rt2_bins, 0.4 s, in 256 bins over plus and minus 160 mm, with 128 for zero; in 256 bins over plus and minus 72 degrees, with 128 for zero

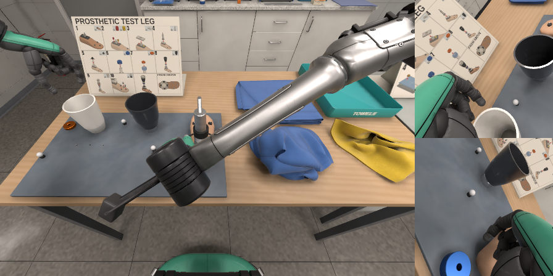R 348 63 892, 10 -18 -98, 87 49 0, 44, tips 15 6 124, 15 87 125, 6 43 74, -9 40 66, -21 39 60. L 556 389 1005, -15 -8 -99, -82 56 8, 36, tips 14 -12 124, 15 -82 125, 6 -44 74, -10 -40 66, -21 -39 59. Base. Head 0 42. Camera 148 0 1266, 63 0 -77, 0 -100 0

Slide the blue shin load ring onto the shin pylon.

0 125 130 112 125 126 128 137 128 128 128 128 128 128 128 128 128 128 128 128 128 128 128 139 191 91 133 120 153 160 128 128 128 128 128 128 128 128 128 128 128 128 128 128 128 128 128 128 128 128
